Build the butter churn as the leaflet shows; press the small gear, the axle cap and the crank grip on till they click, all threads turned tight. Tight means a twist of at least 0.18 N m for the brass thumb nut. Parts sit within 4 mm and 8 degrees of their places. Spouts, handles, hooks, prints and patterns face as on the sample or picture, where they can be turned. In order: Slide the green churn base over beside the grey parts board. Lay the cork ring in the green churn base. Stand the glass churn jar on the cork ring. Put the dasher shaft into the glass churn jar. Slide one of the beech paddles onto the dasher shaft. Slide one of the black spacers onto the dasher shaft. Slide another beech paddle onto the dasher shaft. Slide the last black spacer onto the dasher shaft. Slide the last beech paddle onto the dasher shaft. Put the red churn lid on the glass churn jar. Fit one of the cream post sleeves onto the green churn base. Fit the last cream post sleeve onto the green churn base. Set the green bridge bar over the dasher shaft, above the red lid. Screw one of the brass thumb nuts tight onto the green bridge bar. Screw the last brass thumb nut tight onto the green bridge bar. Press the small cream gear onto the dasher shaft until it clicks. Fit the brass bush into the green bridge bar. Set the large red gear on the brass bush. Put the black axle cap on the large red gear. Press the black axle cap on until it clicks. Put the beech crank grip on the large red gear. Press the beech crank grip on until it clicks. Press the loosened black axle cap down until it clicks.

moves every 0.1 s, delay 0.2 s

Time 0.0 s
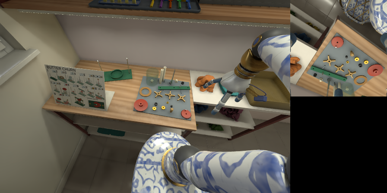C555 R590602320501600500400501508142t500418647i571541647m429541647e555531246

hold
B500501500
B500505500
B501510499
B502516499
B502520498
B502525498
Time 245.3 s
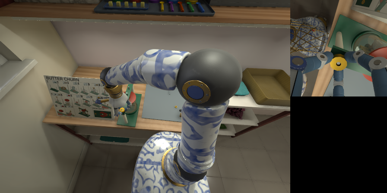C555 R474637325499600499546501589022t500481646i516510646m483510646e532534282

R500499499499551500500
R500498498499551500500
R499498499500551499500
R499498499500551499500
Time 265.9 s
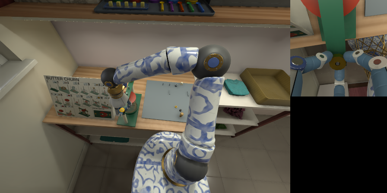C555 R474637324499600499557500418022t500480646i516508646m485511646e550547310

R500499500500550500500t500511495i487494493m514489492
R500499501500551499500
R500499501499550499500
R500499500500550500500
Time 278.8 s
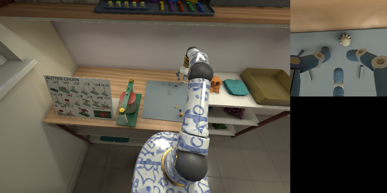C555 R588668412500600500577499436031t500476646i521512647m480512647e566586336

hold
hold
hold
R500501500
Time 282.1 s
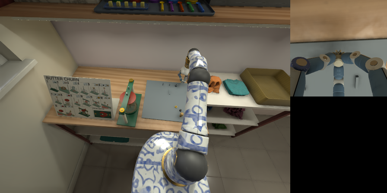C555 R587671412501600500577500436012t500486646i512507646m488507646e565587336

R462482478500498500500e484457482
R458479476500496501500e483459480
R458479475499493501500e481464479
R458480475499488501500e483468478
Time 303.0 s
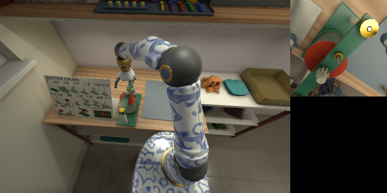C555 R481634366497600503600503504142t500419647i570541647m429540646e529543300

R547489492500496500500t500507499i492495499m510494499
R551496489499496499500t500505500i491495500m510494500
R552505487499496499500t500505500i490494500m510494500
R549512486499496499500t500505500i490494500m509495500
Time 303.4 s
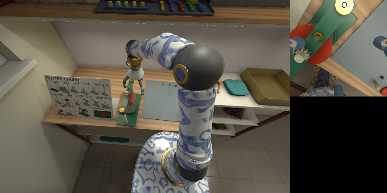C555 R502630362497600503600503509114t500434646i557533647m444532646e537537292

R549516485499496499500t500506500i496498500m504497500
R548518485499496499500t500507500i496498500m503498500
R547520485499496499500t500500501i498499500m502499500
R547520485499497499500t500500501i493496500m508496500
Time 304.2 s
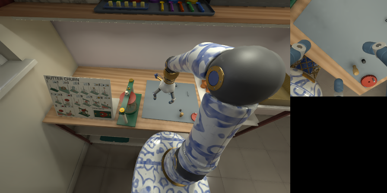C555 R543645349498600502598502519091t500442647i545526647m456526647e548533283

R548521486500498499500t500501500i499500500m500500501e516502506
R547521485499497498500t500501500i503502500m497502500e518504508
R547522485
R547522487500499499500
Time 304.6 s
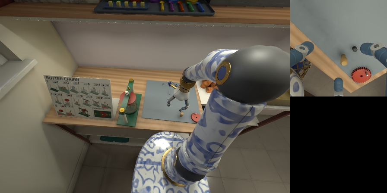C555 R567656342499600501597501524087t500446647i544525647m456525647e555535285

R546522487500498499500
R546523486
R543523487
R534518490
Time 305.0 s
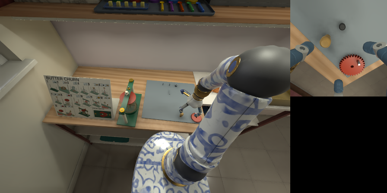C555 R588666335499600500597500526090t500447647i546527647m454527646e565538291

R523513493
R511506497
R503501499
hold
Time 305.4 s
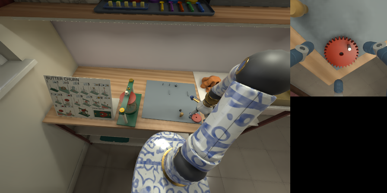C555 R599672332500600500597500526090t500447647i546527647m454527646e572542294

hold
R500500501
hold
R500505501
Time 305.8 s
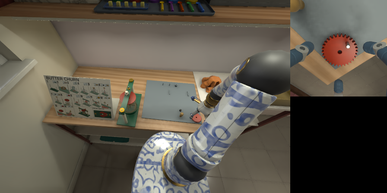C555 R599672332500600500597500526090t500447647i546527647m454527646e572542294

R500515502
R500519502
R500517501
R500511500
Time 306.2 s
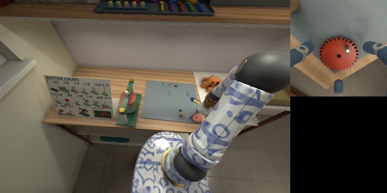C555 R599679333500600500597500526090t500447647i546527647m454527646e574545298

hold
hold
hold
Rt500506500i495497500m505497500
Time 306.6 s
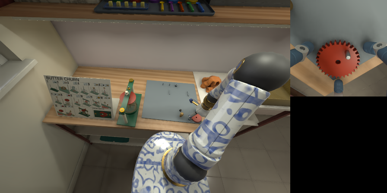C555 R599680333500600501597499526090t500447647i546526646m454527646e576546299

Rt500511500i491495500m510494500
Rt500503500i495497500m504498500
Rt500506499i490494499m509495499
Rt500509499i487492499m514492498
Rt500509499i487493499m514491498
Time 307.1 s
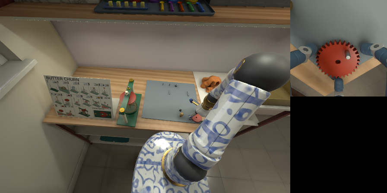C555 R599680333500600501597500526080t500452647i541524646m458525647e576546299

R499499500i492495499
R499496500t500512498i488493497m516488496
R499490500i488492497m515489497
R499484500m513492497
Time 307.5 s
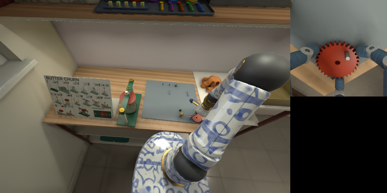C555 R599680333500600501597500526070t500456646i535521646m462524647e575546299

R500485500
R500492500
R500498500
hold
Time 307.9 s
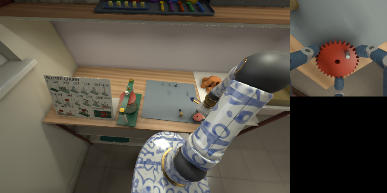C555 R599674333500600501597499526069t500456646i535520646m463523646e573543296

hold
R492494502t500511498i489492497m512493498
R483487504
R472481506
R463476508500501500500
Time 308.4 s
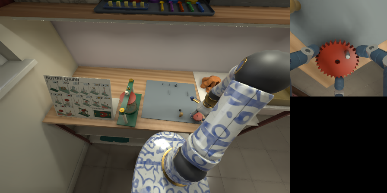C555 R595671334500600500597500526069t500456646i535520646m463523646e570541294

R458475510
R457476511500502500500
R456477511500502501500
R455477511500502501500
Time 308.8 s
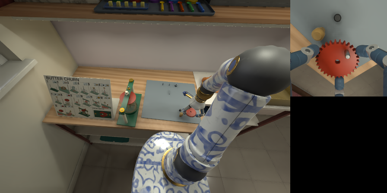C555 R578661338501600501597499524069t500456646i535520646m463523646e558536288

R455479511500503501500
R454481511500503501500
R454483511500503501500
R454483512500504501500
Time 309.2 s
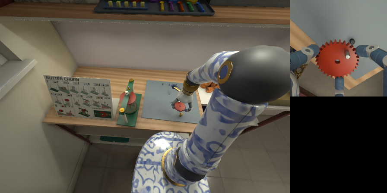C555 R560652343500600501598499520069t500456646i535520646m463523646e550533283

R454483512500504501500i490491497
R453483511500504501500
R453482511500504501500
R454482511501504501500
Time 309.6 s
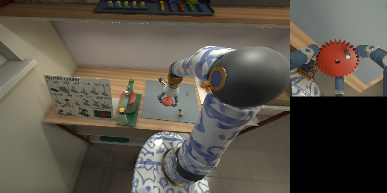C555 R536644349500600501599500514069t500456646i536519646m464523646e545533282

R454482511501504501500
R454482511500504501500
R454483512500504501500
R454483512501504501500t500510498m510493498
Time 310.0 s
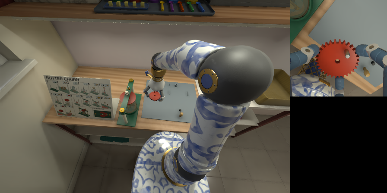C555 R518637353499600502600500508069t500456646i536519646m464523646e541534285

R454482511501504501500i489492497
R456483511500504501500
R464487509t500512498i488492497
R473490506500501500500m511492498
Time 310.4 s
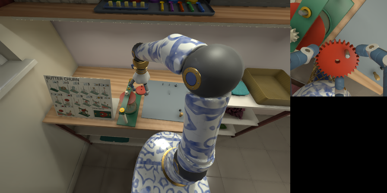C555 R495628359499600502600501501069t500456646i536519646m464523646e534537291

R486494503e498503507
hold
Rm510493498
Rt501511498
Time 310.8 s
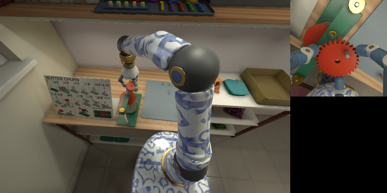C555 R487625361499600502600501500069t500456646i536519646m464523646e532539295

R499500501
R493503506501501501500
R487507511
R486509512
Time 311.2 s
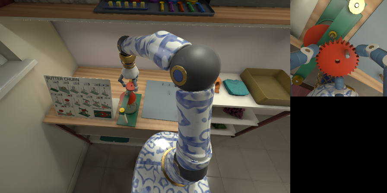C555 R487626361499600502600501500069t500456646i536519646m464523646e532540296

R489509510500501500500
R493508506
R497507503501500500500
R499507501
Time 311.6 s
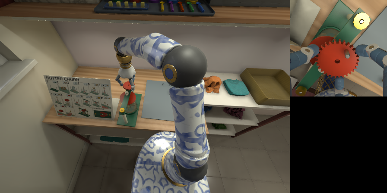C555 R481630366498600502600502498069t500456646i536519646m464523646e528544301

R500507500
hold
hold
R500500500
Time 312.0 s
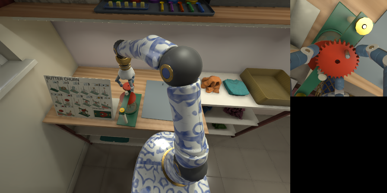C555 R481633366499600503600502498069t500456646i535519646m464523646e528544302

hold
Ri487491496m509493498
R500503500
R500506500
R500506500
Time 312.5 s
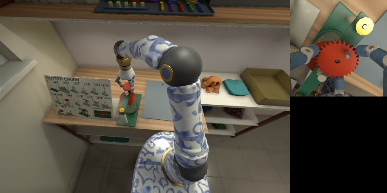C555 R481634366498600503600502498069t500456646i535519646m463522646e528544302

R500505500t500509499i491493498m508495499
R500503500t500503500i497497500m503498500
Rt500499500i501500500m499500500
R500500500500501501500t500499500i501501500m499501500
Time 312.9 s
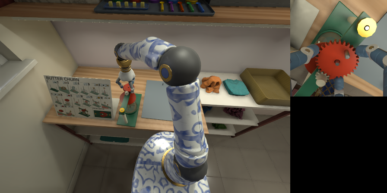C555 R481636366498600503600502498070t500455647i535520646m462523647e527545303

Rt500498500i501501500m499501500
R500499500500500500500t500498500i502501500m498501500
Rt500495500i507503500m495502500
Rt500495500i508505500m494503500
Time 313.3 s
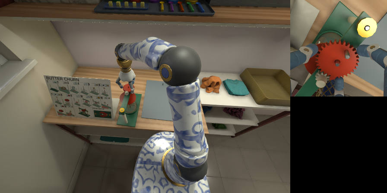C555 R481636366498600503600502498074t500453647i537521646m461524647e528545303

Rm495502500
hold
Rt500499500
hold
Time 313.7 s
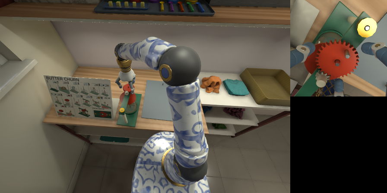C555 R481636366498600503600502498089t500448647i546526647m455526647e527545303

Ri501501501
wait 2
R500488499
R502477499500499500500t500503500i498499500m502499500
R509475497499497500500t500508500i493496500m507496500
R517480497499494500500t500512500i490494500m510494500
R532494494499492499500t500512500i490494500m510494500
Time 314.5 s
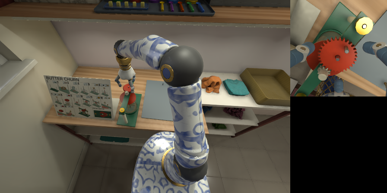C555 R482628366498600503600502500083t500451647i543525647m457525647e529542300

R544509492499492499500t500512500i490494500m510494500
R549517492499493499500t500512500i489494500m511494500
R549521492499495499500t500512500i489494500m511494500
R548523492500496499500t500511500i489493500m511493500
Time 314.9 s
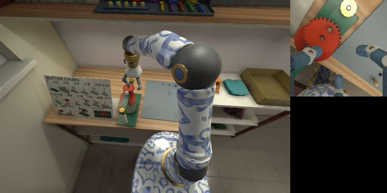C555 R497629363498600502599502510057t500465647i533519647m468519647e537538294

R548524493500496500500t500505500i495497500m505497500
R547524494499496500500t500504500i495497500m505497500
R546526494499497499500t500504499i495497498m505497498
R546527493500497499500t500502500i497498500m502498500
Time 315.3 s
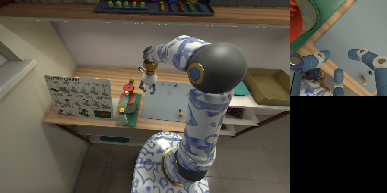C555 R521641359498600501598501518032t500477647i522512647m479512647e543536291

R546526492500497499500i499499500
R546526491500497499500
R545526491500498499500
R545526490500498499500m501500500
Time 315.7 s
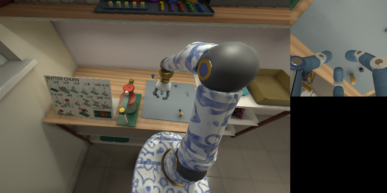C555 R539651356499600501598501522027t500479647i519511647m481511647e548537293

R545527489500498500500e521507510
R544526489500498500500e523508510
R542525489500498499500e521509510
R533520491
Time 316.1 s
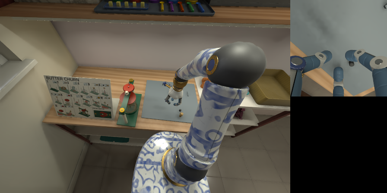C555 R560664351499600500597501525027t500479647i519510647m481511647e557540298

R523514493
R512507496
hold
hold
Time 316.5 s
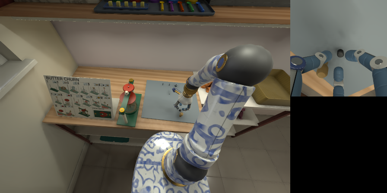C555 R573672347500600500596500527027t500479647i519510647m482511647e563543300

hold
R500510501
R501520501
R501520501
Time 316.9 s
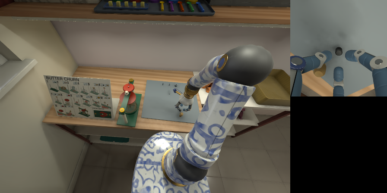C555 R573673348500600500596500526027t500479647i519510647m482511647e563543302

R500515500
R499508500
R500502500
Rt500505500i496498500m505498500
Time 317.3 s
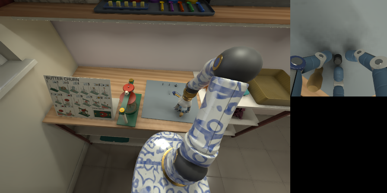C555 R573680348500600500596500526026t500479647i519510647m482510647e564547307

hold
Rt500505500i495498500m505497500
Rt500505500i496498500m504497500
Rt500505500i496498500m504497500
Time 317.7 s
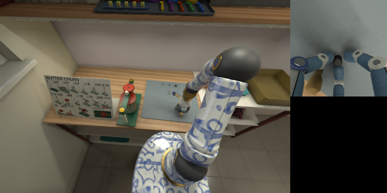C555 R573680348500600500596500526017t500483647i515509647m486508647e564547307

Rt500501499i499499499m501499499
Rt500503498i495497497m505497497
Rt500505497i494496496m507496496
R500498500i494497497
R500493500t500504498m506496497
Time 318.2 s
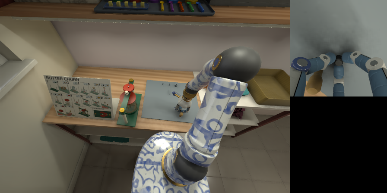C555 R573680348500600500596500526012t500486646i512507646m488507646e565547307

R500487500i495498498
R500485500
R500489500
R500495500
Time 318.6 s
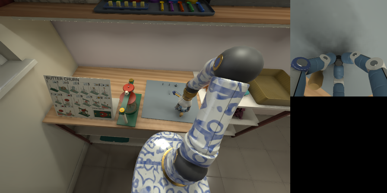C555 R573676348500600501596500527011t500486646i512507646m489507646e564544303

hold
hold
R493492503500499500500
R484483508500497500500
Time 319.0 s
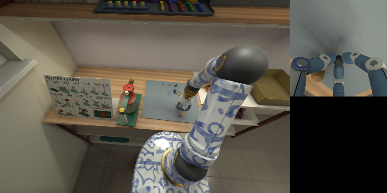C555 R573674348500600500596500526011t500486646i512507646m489507646e563544302

R473477511500493500500
R465474513500489500500
R460473512500487500500
R458474510500486501500
